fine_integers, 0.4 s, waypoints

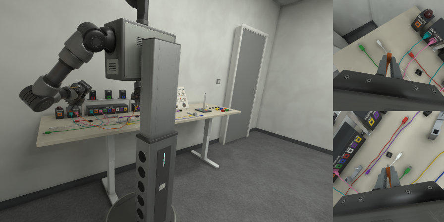R 412 -238 138, 49 -32 -81, -71 -68 -16, 12. L 503 265 139, 54 31 -78, 49 -87 0, 12. Base. Camera -709 565 429, 67 -70 -23, -71 -70 6
41172,-23823,13810,26456,-12119,9241,1161,50348,26473,13922,-27259,-7181,-9500,1175,0,0,0

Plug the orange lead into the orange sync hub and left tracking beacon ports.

51234,-11409,16295,27575,-7504,9968,0,58505,27684,16464,-28930,-2486,-10277,0,7,0,-4
